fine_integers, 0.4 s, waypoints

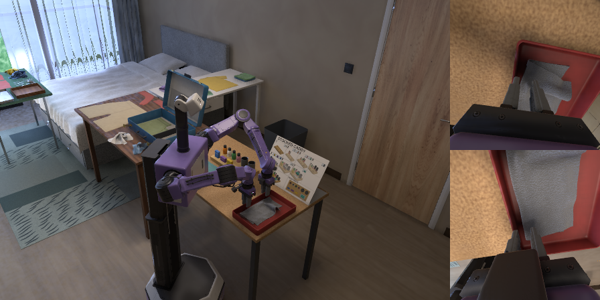R 375 122 893, 0 0 -100, 84 -54 0, 24. L 461 256 894, 0 0 -100, 84 -54 0, 24. Base. Camera 714 -1452 2207, -25 82 -51, 96 29 1
37506,12224,89323,27576,15041,-23,2441,46145,25636,89413,27588,15019,64,2416,0,0,0

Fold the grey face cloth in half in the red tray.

37549,12264,91191,27584,15037,-51,2441,46109,25640,91227,27601,15016,45,2416,-2,0,-2
